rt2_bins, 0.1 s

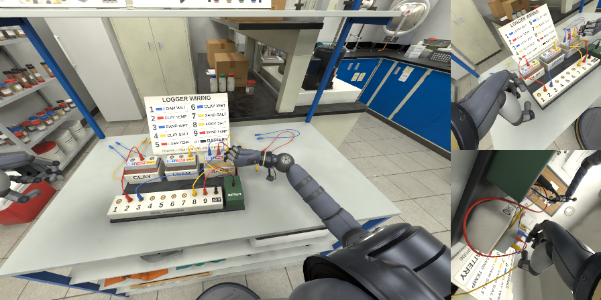R 562 -230 140, 97 24 -4, -24 97 2, 10, tips 17 29 106, 17 65 108, 7 43 73, -10 41 62, -22 39 56. L 499 298 243, -17 -30 -94, -86 51 -1, 14, tips 17 -27 107, 17 -68 108, 6 -43 74, -10 -41 66, -21 -39 60. Base. Head -22 42. Camera 128 -32 570, 69 -28 -67, -38 -92 0

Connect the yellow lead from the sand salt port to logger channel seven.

0 124 127 142 128 128 128 217 128 127 128 128 129 128 128 128 128 128 128 128 128 128 128 128 128 128 128 128 128 218 128 128 128 128 128 128 128 128 128 128 128 128 128 128 128 128 128 128 128 128
